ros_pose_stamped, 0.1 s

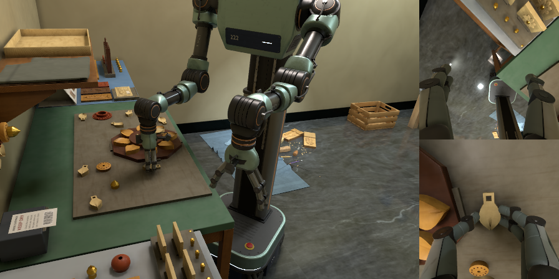R 496 -208 30, 0 0 -100, 67 74 0, 31, tips 0 -24 146, 12 24 147, -12 24 147. L 656 238 190, 0 0 -100, 0 -100 0, 126, tips 0 75 145, 12 -74 147, -12 -74 147. Base. Camera 1312 516 720, -77 -44 -47, -52 85 5
right_pose: {position: {x: 0.4965, y: -0.2078, z: 0.0299}, orientation: {x: -0.358, y: -0.934, z: 0.001, w: 0.001}}
right_gripper: {position: 0.0311}
right_thumb: {thumb_x: 0.0000, thumb_y: -0.0244, thumb_z: 0.1455}
right_index: {index_x: 0.0115, index_y: 0.0242, index_z: 0.1465}
right_middle: {middle_x: -0.0115, middle_y: 0.0235, middle_z: 0.1466}
left_pose: {position: {x: 0.6560, y: 0.2376, z: 0.1904}, orientation: {x: -1.000, y: 0.000, z: 0.001, w: 0.000}}
left_gripper: {position: 0.1261}
left_thumb: {thumb_x: 0.0000, thumb_y: 0.0751, thumb_z: 0.1454}
left_index: {index_x: 0.0115, index_y: -0.0741, index_z: 0.1465}
left_middle: {middle_x: -0.0115, middle_y: -0.0741, middle_z: 0.1465}
base: {forward: 0.0000, left: 0.0000, turn_left: 0.000}

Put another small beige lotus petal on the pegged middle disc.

right_pose: {position: {x: 0.4964, y: -0.2086, z: 0.0407}, orientation: {x: -0.353, y: -0.935, z: 0.001, w: 0.001}}
right_gripper: {position: 0.0152}
right_thumb: {thumb_x: 0.0000, thumb_y: -0.0095, thumb_z: 0.1403}
right_index: {index_x: 0.0115, index_y: 0.0125, index_z: 0.1432}
right_middle: {middle_x: -0.0115, middle_y: 0.0128, middle_z: 0.1434}
left_pose: {position: {x: 0.6561, y: 0.2375, z: 0.1904}, orientation: {x: -1.000, y: 0.000, z: 0.001, w: 0.001}}
base: {forward: 0.0001, left: 0.0000, turn_left: 0.000}
